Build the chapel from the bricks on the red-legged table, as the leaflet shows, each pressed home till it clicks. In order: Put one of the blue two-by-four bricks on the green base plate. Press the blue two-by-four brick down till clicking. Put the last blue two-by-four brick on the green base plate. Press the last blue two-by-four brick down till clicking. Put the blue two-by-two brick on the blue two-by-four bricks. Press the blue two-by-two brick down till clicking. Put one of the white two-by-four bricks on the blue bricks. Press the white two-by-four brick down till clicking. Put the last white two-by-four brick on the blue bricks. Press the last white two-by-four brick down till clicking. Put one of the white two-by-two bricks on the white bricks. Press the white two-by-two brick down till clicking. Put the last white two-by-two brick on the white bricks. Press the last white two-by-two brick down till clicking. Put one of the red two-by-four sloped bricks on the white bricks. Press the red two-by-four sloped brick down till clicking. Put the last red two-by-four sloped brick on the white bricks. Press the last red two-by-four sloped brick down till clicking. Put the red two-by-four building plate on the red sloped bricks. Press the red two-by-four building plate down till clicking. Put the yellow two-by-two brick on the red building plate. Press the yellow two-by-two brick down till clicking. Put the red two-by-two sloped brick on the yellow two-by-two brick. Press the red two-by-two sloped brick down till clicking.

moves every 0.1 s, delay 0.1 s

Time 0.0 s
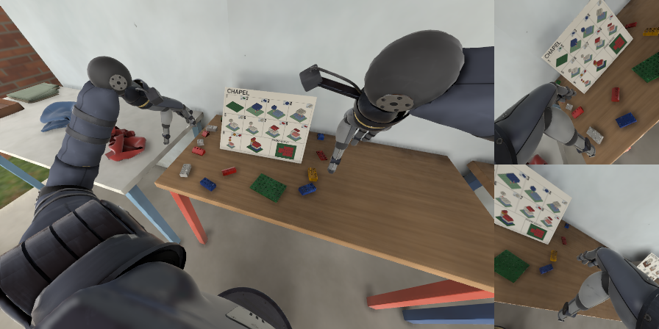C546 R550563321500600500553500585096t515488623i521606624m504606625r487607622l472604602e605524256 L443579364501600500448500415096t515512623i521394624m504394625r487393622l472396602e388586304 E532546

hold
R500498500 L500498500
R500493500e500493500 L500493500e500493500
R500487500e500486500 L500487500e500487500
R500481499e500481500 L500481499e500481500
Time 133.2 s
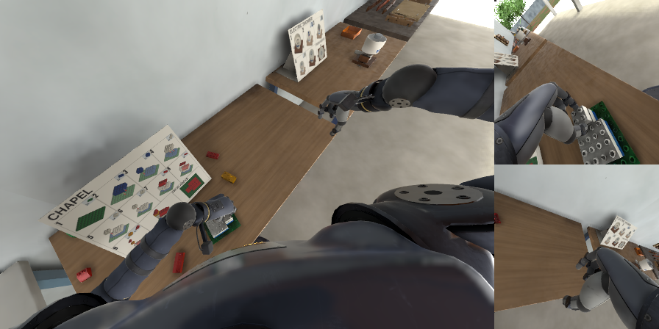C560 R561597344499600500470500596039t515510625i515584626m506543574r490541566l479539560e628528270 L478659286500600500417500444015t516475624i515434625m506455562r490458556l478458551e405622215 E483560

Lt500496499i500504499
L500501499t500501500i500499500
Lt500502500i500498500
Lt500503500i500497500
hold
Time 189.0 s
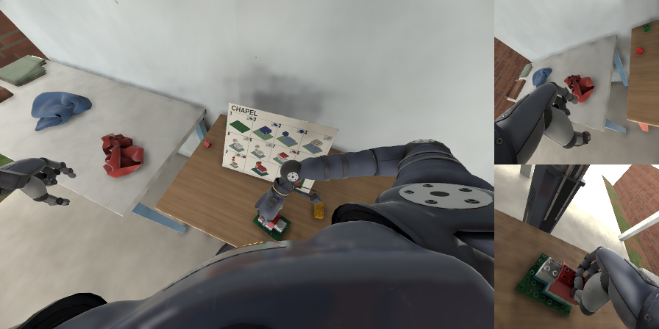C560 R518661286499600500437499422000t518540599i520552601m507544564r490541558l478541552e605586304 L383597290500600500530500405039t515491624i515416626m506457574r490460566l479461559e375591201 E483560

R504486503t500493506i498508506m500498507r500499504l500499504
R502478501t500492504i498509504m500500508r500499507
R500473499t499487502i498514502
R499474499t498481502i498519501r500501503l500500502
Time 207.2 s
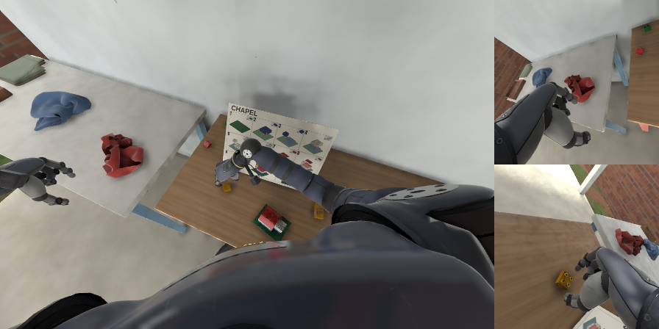C560 R477661321500600501405501468031t515515624i515578625m506544574r490540566l479540559e565621290 L383597289500600500530500405039t515491624i515416626m506457574r490460566l479461559e374591200 E483560

hold
R496505498500504501500
R493511497500508501500
R495516498500506500500e495506488
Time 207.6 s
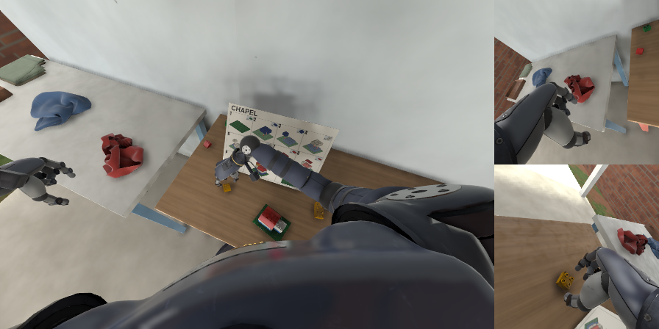C560 R476662321500600500404500470031t515515624i515578625m506544574r490540566l479540559e564622290 L383597289500600500530500405039t515491624i515416626m506457574r490460566l479461559e374591200 E483560

R498517499
R500515500
R500513500
R500509500
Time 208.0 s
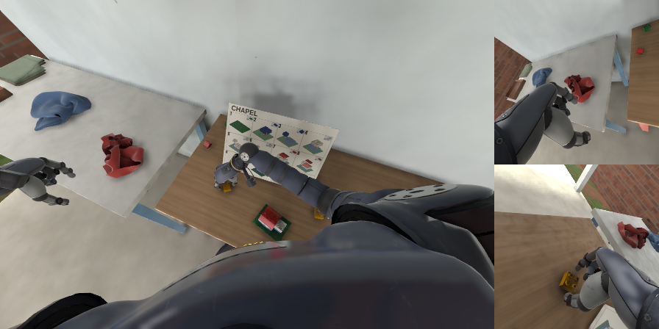C560 R475669320500600500403500476031t515515624i515578625m506544574r490540566l479540559e563624286 L383597289500600500530500405039t515491624i515416626m506457574r490460566l479461559e374591200 E483560

R500505500
hold
hold
Rt501505500i500496500
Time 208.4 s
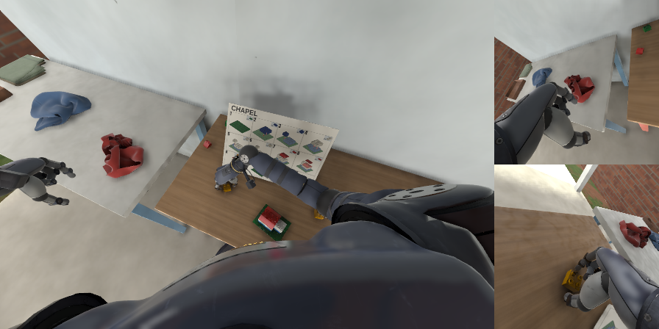C560 R474672320500600500403500475031t515515624i515578625m506544574r490540566l479540559e562624286 L383597289500600500530500405039t515491624i515416626m506457574r490460566l479461559e374591200 E483560

Rt501512500i500488500
Rt500512500
Rt500501500i500498500
Rt500505499i500494499m501500499r500500499
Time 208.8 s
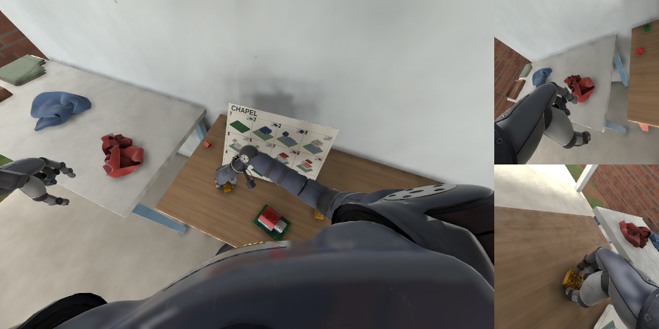C560 R475671320500600500403500475017t515525624i515569626m506543574r490540566l479540559e562624286 L383597289500600500530500405039t515491624i515416626m506457574r490460566l479461559e374591200 E483560

Rt501511498i501488497m501500497r500500497l500500498
Rt501518496i502482495
Rm500500497r500500497l500500497
Rt501517495i502483495m500500497r500500497
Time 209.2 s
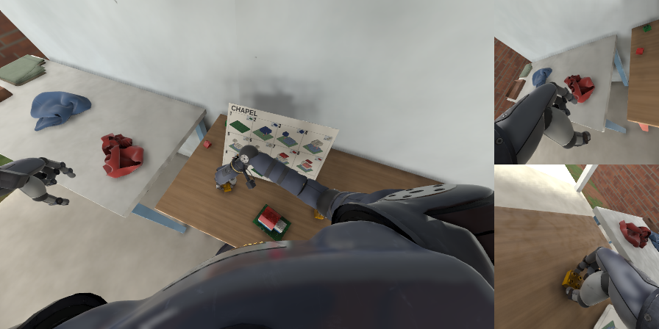C560 R475671320500600500403500475014t515526624i515567625m507543571r490540564l479540557e562624286 L383597289500600500530500405039t515491624i515416626m506457574r490460566l479461559e374591200 E483560

Rm500500497r500500497l501501498
Rm500500497r500500497l501501498
R500499500m500500497r500500497l500501498
R500494500
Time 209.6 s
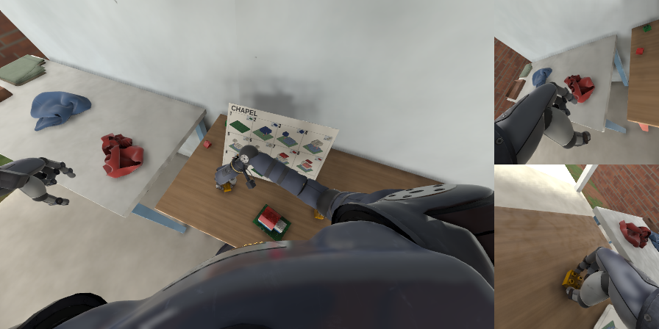C560 R475671320500600500403500475014t515526624i515567625m507544568r490540560l479541555e562624286 L383597289500600500530500405039t515491624i515416626m506457574r490460566l479461559e374591200 E483560

R502487498t501516496m500500497r500501497l500500498
R512479490500497500500
R523473481500493500500m500501498l500501498
R531471475500490500500
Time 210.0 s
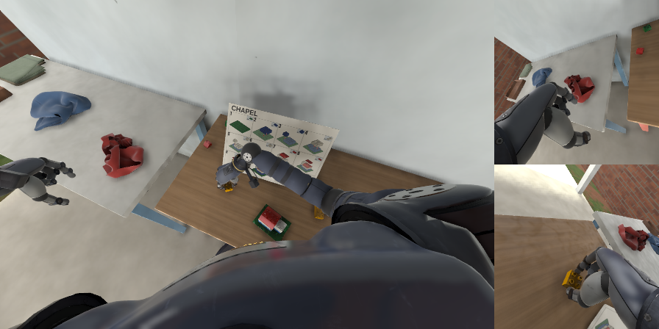C560 R478664317500600500404500472014t515526624i515567625m507544564r491541557l479541552e566623286 L383597289500600500530500405039t515491624i515416626m506457574r490460566l479461559e375591200 E483560

R534471472499489500500m500501499r499501499l500501499
R537473471499487500500
R539477470499486500500
R540482469499484500500r500502499e536486491
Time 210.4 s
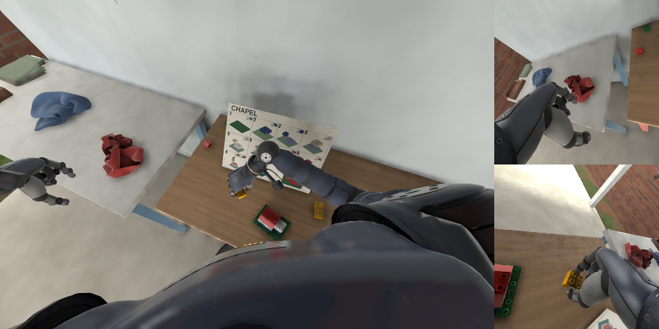C560 R493652305500600501410500456015t515526624i515567625m507545563r490542556l478542551e580619284 L383597289500600500530500405039t515491624i515416626m506457574r490460566l479461559e374591200 E483560

R542486468499483500500
R543491467499483500500
R543496467500483499500
R543500467500483499500
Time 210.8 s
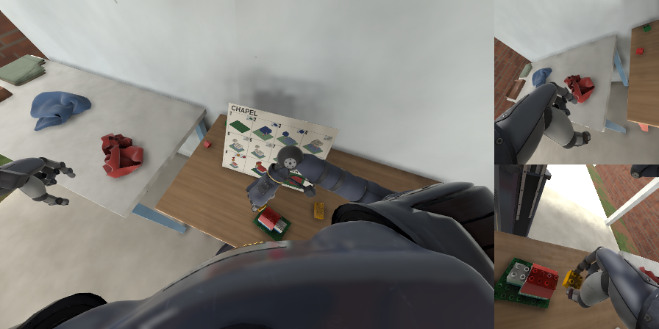C560 R514647289500600501426500433015t515526624i515567625m507545563r490543556l478542551e601608278 L383597289500600500530500405039t515491624i515416626m506457574r490460566l479461559e374591200 E483560

R541503467499484500500
R532504473499487500500
R522504482499491500500
R511502491
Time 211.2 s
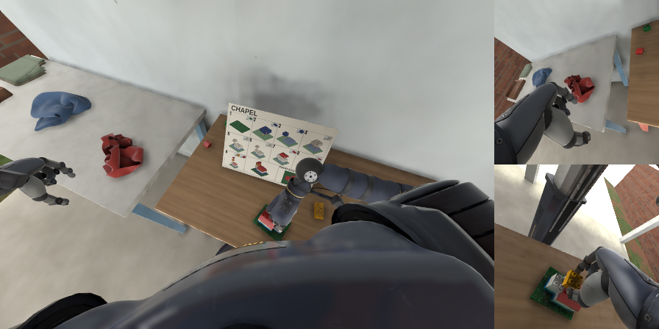C560 R527648278499600500440500420015t515526624i515567625m507545563r490543556l478542551e612599274 L383597289500600500530500405039t515491624i515416626m506457574r490460566l479461559e374591200 E483560

Re501500496
R500500500500500499500
hold
R500500500
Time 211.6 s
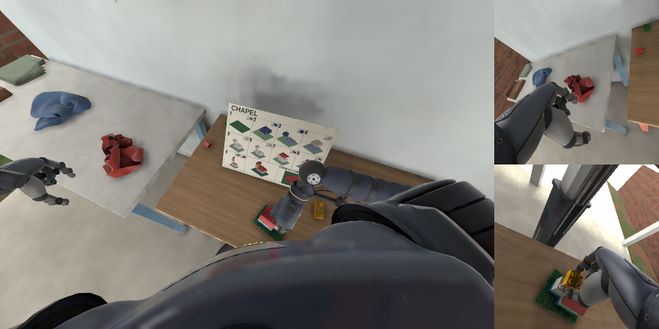C560 R529648277500600500441500419015t515526624i515567625m507545563r490543556l478542551e614597273 L383597289500600500530500405039t515491624i515416626m506457574r490460566l479461559e374591200 E483560

hold
R500501501500502500500
R500503501500504500500
R500507501500503500500
R500510500
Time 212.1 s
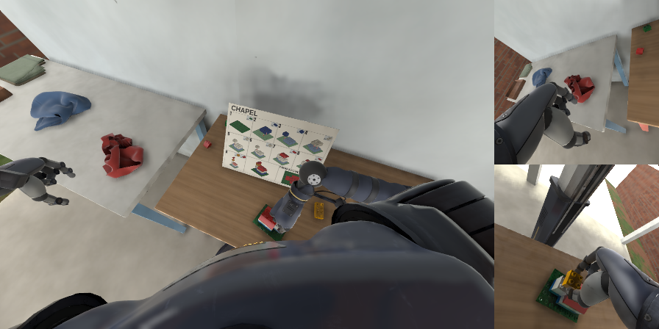C560 R529650277500600500438500421015t515526624i515567625m507545563r490543556l478542551e614597272 L383597289500600500530500405039t515491624i515416626m506457574r490460566l479461559e374591200 E483560

R500510500
R500509500
R500507500
R500504500
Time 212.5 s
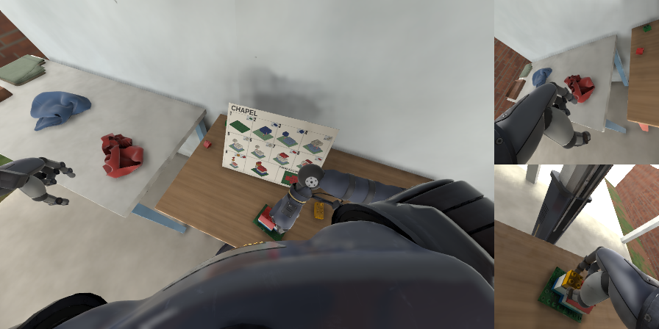C560 R529654277500600500438500421015t515526624i515567625m507545563r490543556l478542551e614598271 L383597289500600500530500405039t515491624i515416626m506457574r490460566l479461559e374591200 E483560

R499502500
R499501501
R499502501
R500503500
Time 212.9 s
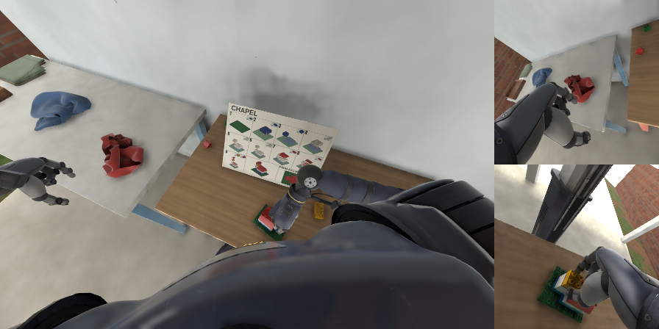C560 R529654278500600500438500421015t515526624i515567625m507545563r490543556l478542551e613598271 L383597289500600500530500405039t515491624i515416626m506457574r490460566l479461559e374591200 E483560

R500502500t500517495
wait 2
Rt500508498i502491498
R500500500t501500500i500499500
Rt500498500i500502500
Rt500498500i500503500
Rt500497500i500504500
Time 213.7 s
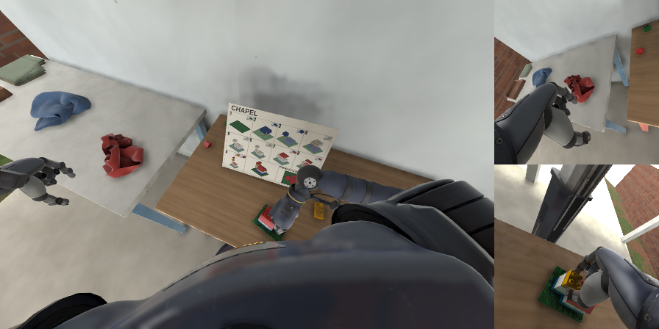C560 R529655278500600500438500421018t515524624i515569625m507545563r490543556l478542551e613599271 L383597289500600500530500405039t515491624i515416626m506457574r490460566l479461559e374591200 E483560

hold
Rt500498500m500499503r500498502l500499502
R500498500i500501500m500499507r500499504
R500490500t500499500m500498507r500498507l501498505
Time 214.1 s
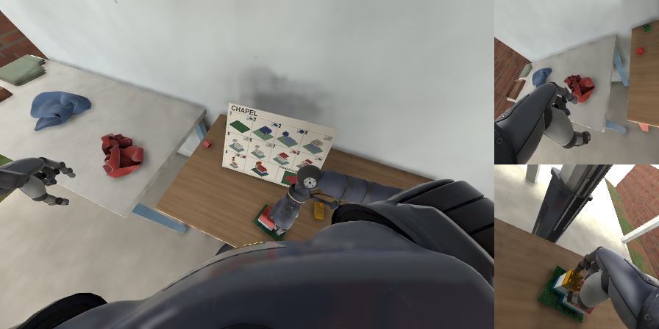C560 R529655278500600500438500421021t515521624i515572625m507544566r490542558l478541553e613598271 L383597289500600500530500405039t515491624i515416626m506457574r490460566l479461559e374591200 E483560

R501482501m499500506l500499503
R503486504m499500504r500500504
R506495508500501500500m500500502r500500502l501499503
R509499512m500500502r500500502
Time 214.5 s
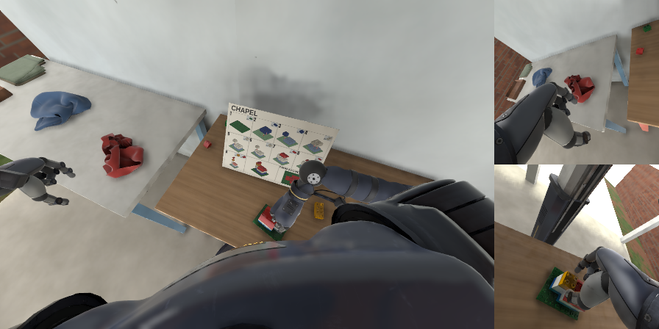C560 R530649279500600500438500422022t515521624i515573625m506543572r490541563l478540556e615595273 L383597289500600500530500405039t515491624i515416626m506457574r490460566l479461559e374591200 E483560

R509500513l501499503
R506503508r500500502
R502506502r500499501l500500501
R500508500
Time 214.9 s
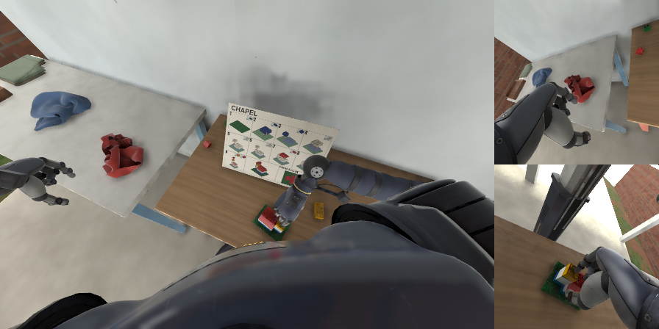C560 R533651283500600500438500422022t515521624i515573625m506543574r490541566l479539559e616593273 L383597289500600500530500405039t515491624i515416626m506457574r490460566l479461559e374591200 E483560

R500509500
R501511500
R501512501
R502513502i500503501
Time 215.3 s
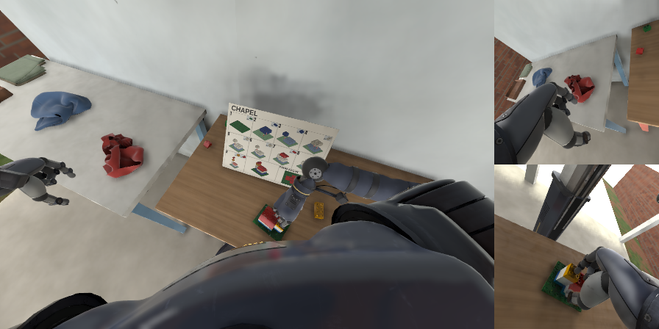C560 R532652283499600499438498422021t515521624i515570624m506543574r490540566l479539559e616594273 L383597289500600500530500405039t515491624i515416626m506457574r490460566l479461559e374591200 E483560

R502514502
Ri500506502
Ri500507503
Ri500508503
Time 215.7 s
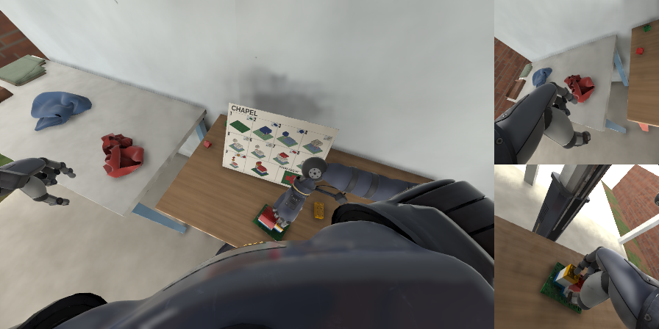C560 R532652283498600498438497422020t515521624i515569623m506543574r490540566l479539559e616595274 L383597290500600500530500405039t515491624i515416626m506457574r490460566l479461559e375591200 E483560

Ri499509503
R503513503i499510503
R503507503i499511503
R503499503i499512503
R502489501
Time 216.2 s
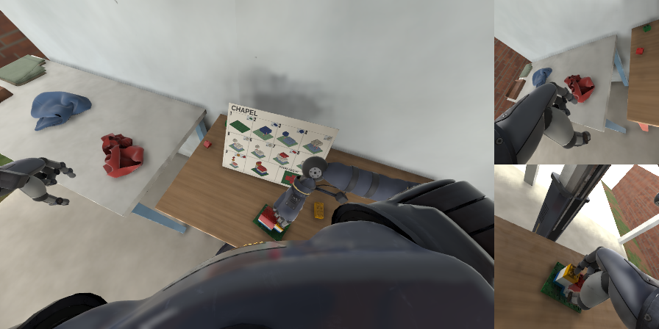C560 R532652283498600498438497422021t515521624i515571625m506543574r490540566l479539559e616594274 L383597290500600500530500405039t515491624i515416626m506457574r490460566l479461559e374591200 E483560

R498479501502501499500i500507500
R487477511502507500500i500496499
R475482523501513500500t500496500i500512498e483519508
R467487531500516500500t501502500i501497499m500500499r500500499l500500499
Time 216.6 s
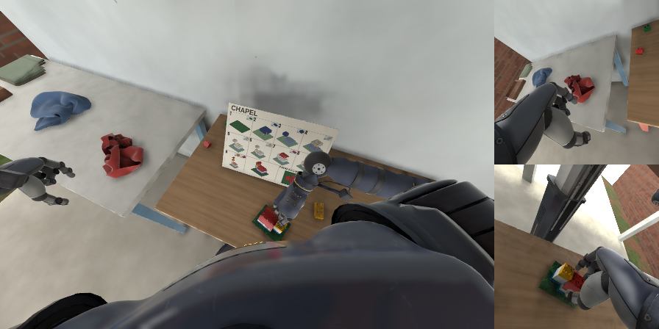C560 R529644287499600501432500426025t515521624i515579626m506543574r490540566l479539559e613596277 L383596289500600500530500405039t515491624i515416626m506457574r490460566l479461559e374590200 E483560

R463491534500517500500t500495500i500498499m500500501r500500501l500500501
R461494534501517501500r500500501
R460496533501517501500l500500501
R460496533501518500500i500499500
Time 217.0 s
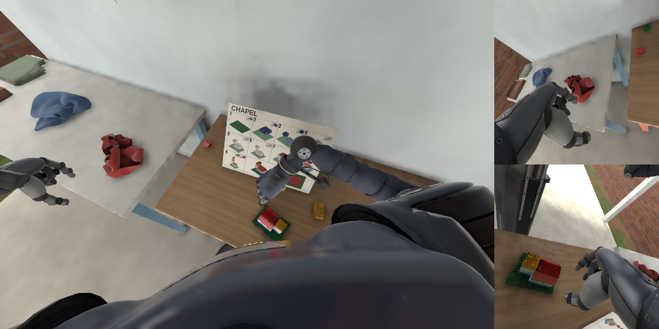C560 R515641299499600501418500443029t515517624i515579625m506543574r490540566l479539560e603605282 L383597289500600500530500405039t515491624i515416626m506457574r490460566l479461559e374591200 E483560

R461497533501518500500
R461498533502517501500e462517514
R460498533502517501500e461515513
R460498533502518501500e461511513
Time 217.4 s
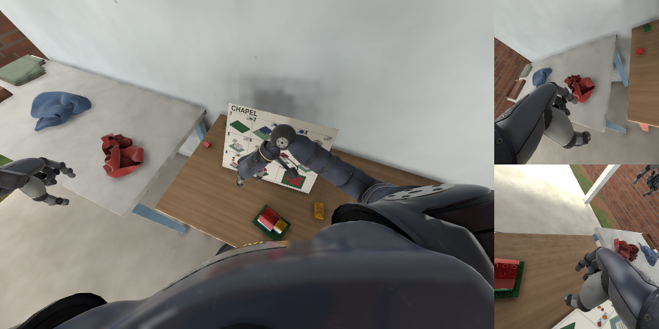C560 R497639314499600502406500467030t515515624i515578625m506543575r490540567l479539560e586614290 L383597289500600500530500405039t515491624i515416626m506457574r490460566l479461559e374591200 E483560

R461499534502518501500e461508512
R461500533502518500500
R460501533503518500500
R461502534503518500500
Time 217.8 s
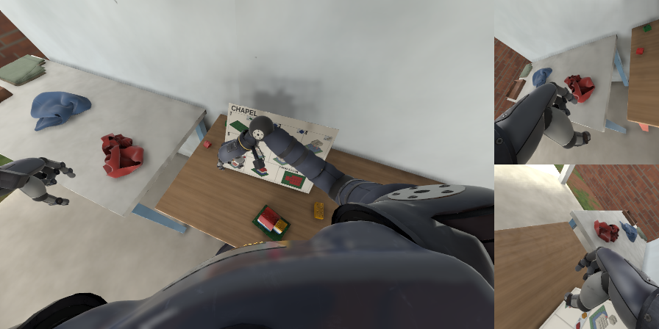C560 R477638331500600504400500497030t515515624i515578625m506543575r490540567l479539560e564618297 L383597289500600500530500405039t515491624i515416626m506457574r490460566l479461559e374591200 E483560

R462502534502518500500
R463504535502518500500e464494513
R464507536503518500500e472486521
R467510539503518500500e475483522
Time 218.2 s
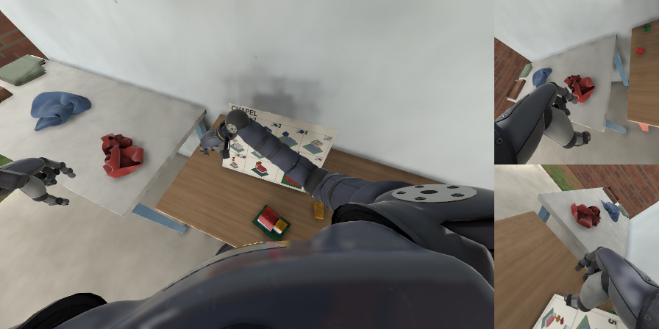C560 R460640346502600506403501524030t515515624i515578625m506543575r490540567l479539560e548614304 L383597289500600500530500405039t515491624i515416626m506457574r490460566l479461559e374591200 E483560

R472514541502518500500e470487514
R478520541502517500500e468490506
R483526542502516500500
R490531541502515500500
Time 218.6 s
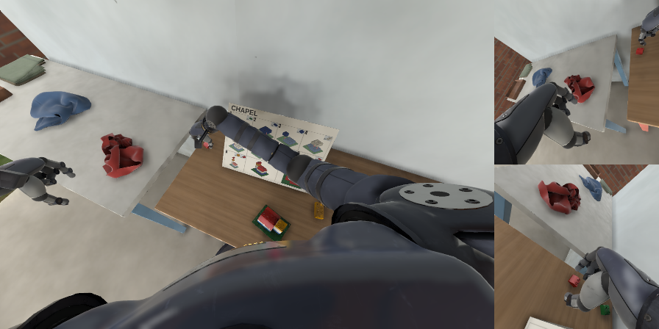C560 R448647363505600507413501548030t515515624i515578625m506543575r490540567l479539560e533608309 L383597289500600500530500405039t515491624i515416626m506457574r490460566l479461559e374591200 E483560

R497534537502514500500
R502530528502510500500e486491505
R505522518501506500500e495492507
R505512509501503500500e499496504
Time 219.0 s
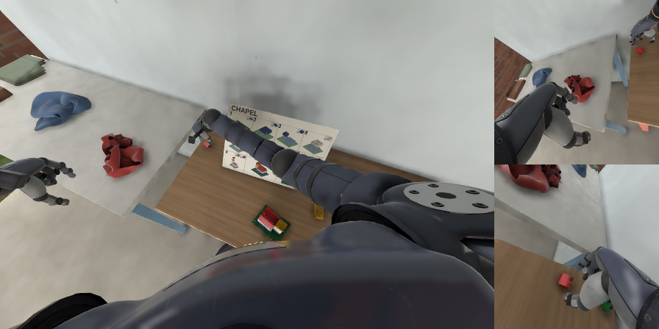C560 R446658377506600507422500562030t515515624i515578625m506543575r490540567l479539560e526604311 L383597289500600500530500405039t515491624i515416626m506457574r490460566l479461559e374591200 E483560

Re501499501
R501501500
hold
hold
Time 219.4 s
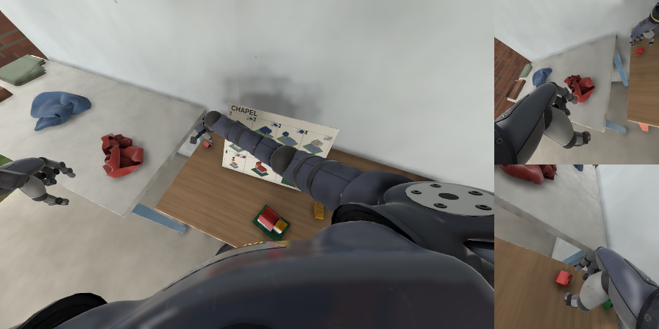C560 R447661379506600508423500564030t515515624i515578625m506543575r490540567l479539560e526603312 L383597289500600500530500405039t515491624i515416626m506457574r490460566l479461559e374591200 E483560

R499504502
R497507505500499500500e494493504
R495508506500498500500e490489506
R496508506e491490504
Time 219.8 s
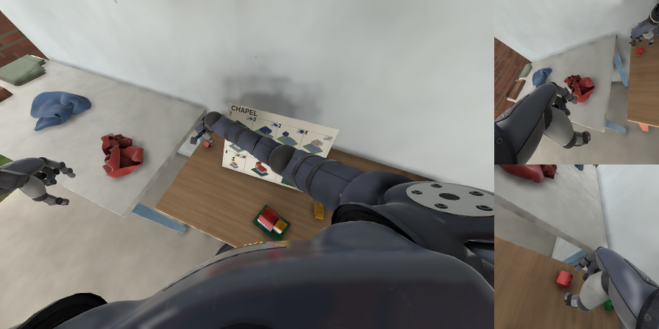C560 R447662380506600508423500564030t515515624i515578625m506543575r490540567l479539560e524602313 L383597289500600500530500405039t515491624i515416626m506457574r490460566l479461559e374591200 E483560

R498512503e493492503
R500516501e494494502
R500515500e493495500
R501512499e494497499
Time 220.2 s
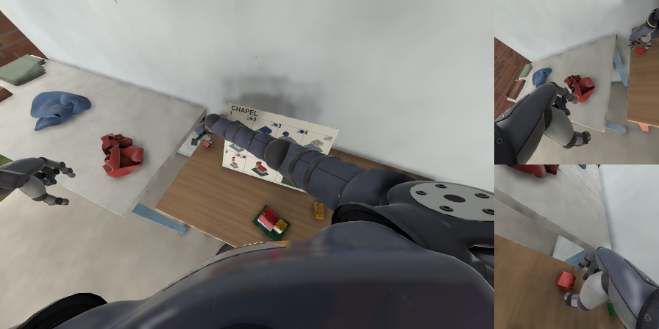C560 R446668382506600508422500563030t515515624i515578625m506543575r490540567l479539560e521598314 L383597289500600500530500405039t515491624i515416626m506457574r490460566l479461559e374591200 E483560

R501508500e496497500
R500505500e497497501
hold
hold
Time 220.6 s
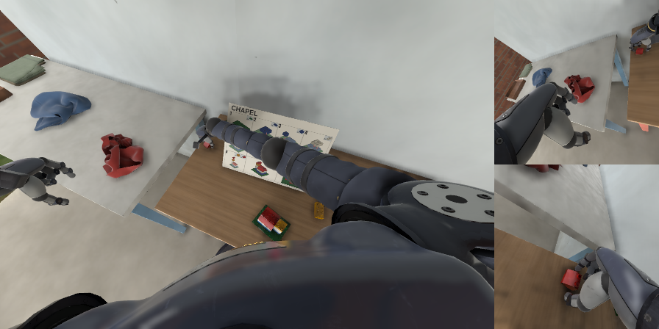C560 R446672382506600508422500563030t515515624i515578625m506543575r490540567l479539560e518596314 L383597289500600500530500405039t515491624i515416626m506457574r490460566l479461559e374591200 E483560

R500500500
Rt500508500i500491500
Rt500512500i500488500
Rt500511500i500488500
Rt500503500i500494500
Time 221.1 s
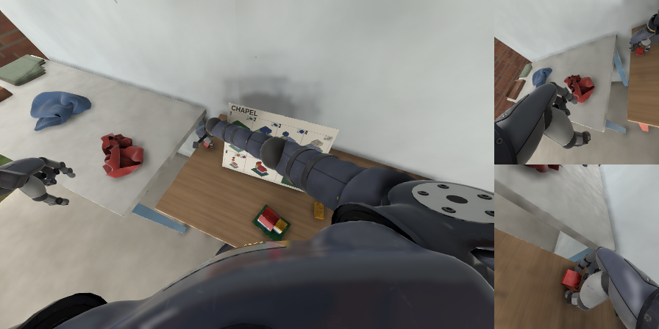C560 R446672382506600508422500563021t515521624i515571626m506543575r490540567l479539560e518596314 L383597289500600500530500405039t515491624i515416626m506457574r490460566l479461559e374591200 E483560

Ri500497499
Rt501507498i502491497m500500498r500500498l500501498
Rt501515497i502485496m500500497r500500497l501500497
Rt502517496i502484496m500500497r500500497l501500497
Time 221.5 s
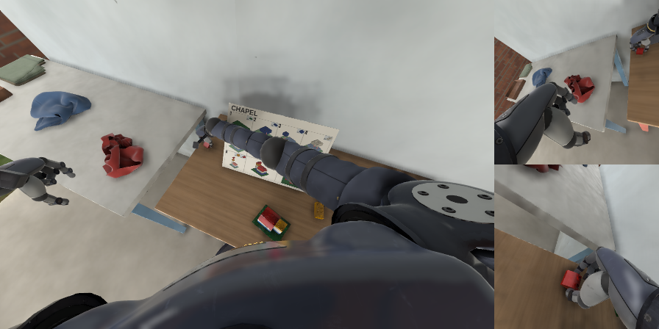C560 R446672382506600508422500563016t515524624i515567625m506543574r490540566l479539560e518596314 L383597289500600500530500405039t515491624i515416626m506457574r490460566l479461559e374591200 E483560

Rt502517496m500500497r500500497l501501497
Rt502518495i503483495m500500497r500500497l501500497
Rm500500497r500500497l500500498
Ri502483495m500500497r500500497l500500498
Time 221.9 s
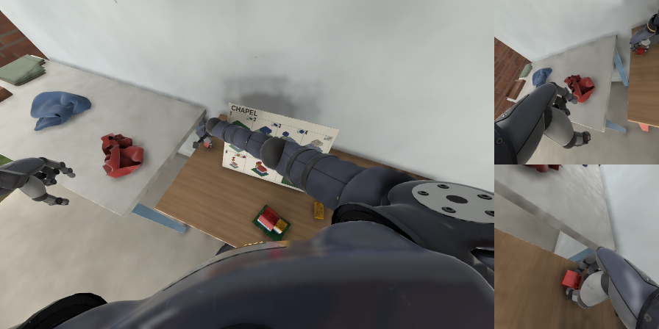C560 R446672382506600508422500563015t515525624i515566625m506543570r490540562l479540556e518596314 L383597289500600500530500405039t515491624i515416626m506457574r490460566l479461559e374591200 E483560

hold
R500497500t502517496m500500497r500501497l500501498
R500491500
R498483494500498500500m500500497l500501498e517501508
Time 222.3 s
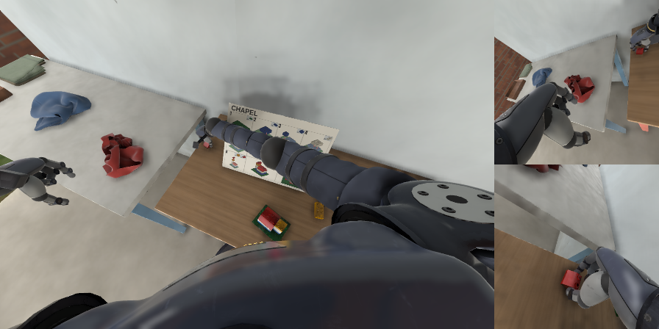C560 R446671382506600508422500563014t515525624i515566625m506543567r490540559l479540553e519596314 L383597289500600500530500405039t515491624i515416626m506457574r490460566l479461559e374591200 E483560

R493474482500495500500m500501498r499501498e525502509
R492468471500492501500e529505507
R496466462499488501500e532506505
R505469457499485500500t501517496m500501499r500502499l500501499e536505505
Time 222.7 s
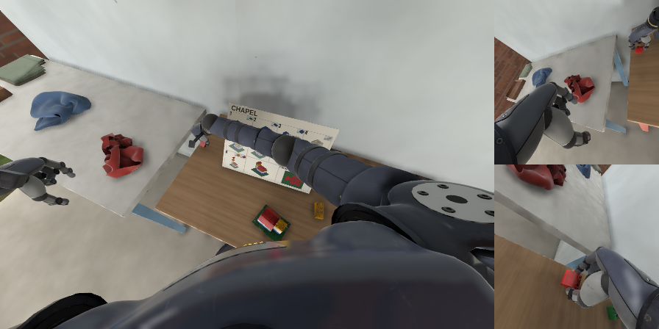C560 R443659372505599509417499556015t515525624i515566625m506544564r490541556l478541551e532598318 L383597289500600500530500405039t515491624i515416626m506457574r490460566l479461559e374591200 E483560

R515474456499483500500e540506503
R524480457499482500500e542508499
R530484458499482500500
R534487459499482500500
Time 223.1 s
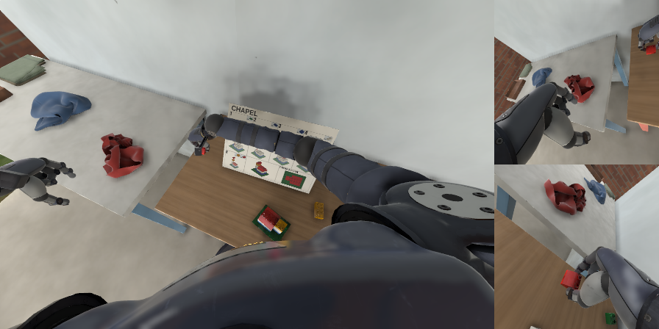C560 R450649353502599510405499533015t515525624i515566625m506545563r490543556l478542550e551601318 L383597289500600500530500405039t515491624i515416626m506457574r490460566l479461559e374591200 E483560

R537490461499482499500
R539492462499483499500
R540494463499483500500
R540495464499483500500
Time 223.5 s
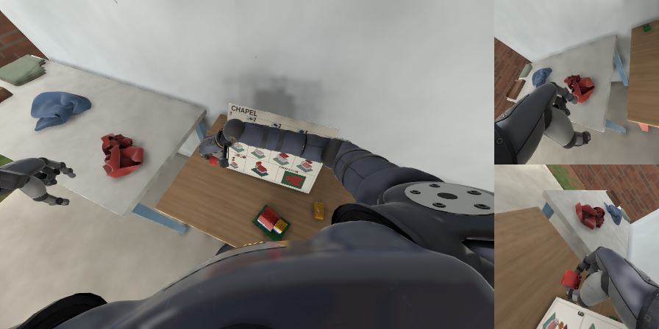C560 R466645336501599510400500507015t515525624i515566625m506545563r490543556l478542550e571600316 L383597289500600500530500405039t515491624i515416626m506457574r490460566l479461559e374591200 E483560

R541496465500483500500
R541497464500484500500
R541497464499484500500
R540498464499483500500
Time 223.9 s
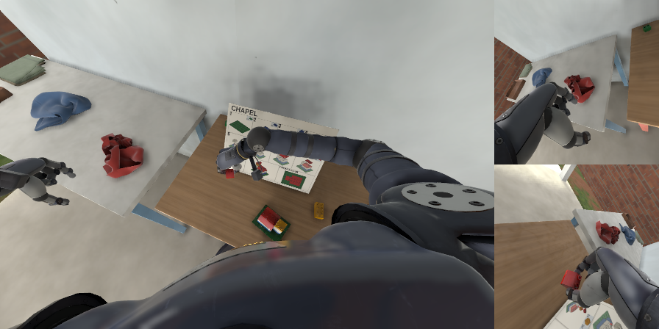C560 R482643322498599511401500486015t515525624i515566625m506545563r490543556l478542550e585596312 L383597289500600500530500405039t515491624i515416626m506457574r490460566l479461559e374591200 E483560

R540498465500483499500
R540499464500482499500
R540500464499482500500
R540502464499483500500
